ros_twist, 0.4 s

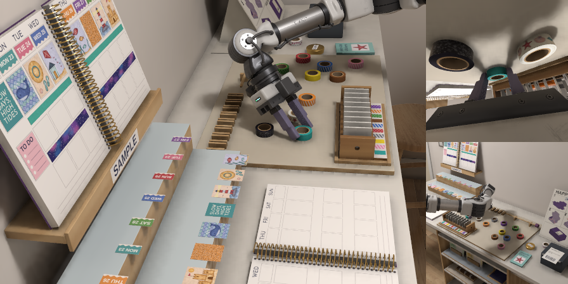R 681 118 29, -63 23 -74, -35 -94 0, 41. Camera 442 1105 647, 35 -77 -53, -93 -37 -8

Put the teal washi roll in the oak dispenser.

twist: {linear: {x: -0.043, y: 0.020, z: 0.092}, angular: {x: -0.35, y: -0.28, z: -0.30}}
gripper: {position: 0.037}
